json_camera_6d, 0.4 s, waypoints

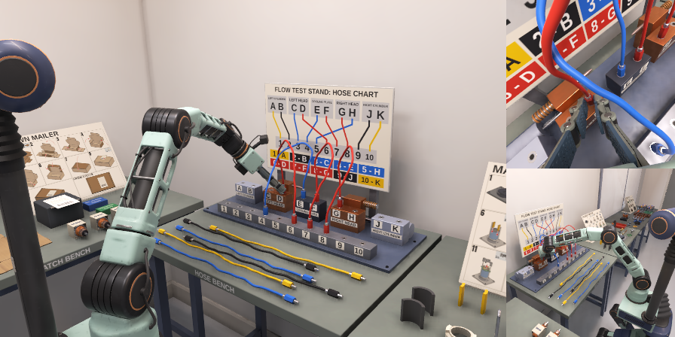R 85 62 1438, 66 62 42, 31 28 -91, 14. Base. Camera 572, -4 -96 -29
{"arm": {"position": [0.085, 0.062, 1.438], "rotation": [0.681, -0.732, 0.012, 0.313, 0.277, -0.908], "gripper": 0.014}, "base": [0.000, 0.000, 0.000]}

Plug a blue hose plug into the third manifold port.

{"arm": {"position": [0.085, 0.063, 1.438], "rotation": [0.683, -0.731, 0.012, 0.313, 0.277, -0.908], "gripper": 0.029}, "base": [0.000, 0.000, 0.000]}
